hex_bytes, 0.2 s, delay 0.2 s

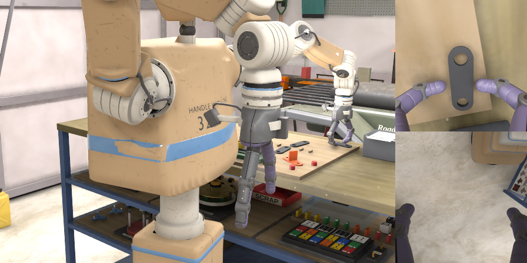R 94 281 708, 0 100 0, 41 0 91, 126, tips 0 -74 146, 0 74 147. L 507 458 1683, 0 100 0, 78 0 63, 37, tips 0 27 130, 0 -27 131. Base. Camera 469, 0 24 97, 100 -1 0

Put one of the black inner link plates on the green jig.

800800800800800800000800800800800800800800800800800800800CE48007F27FF8008267FE800800800
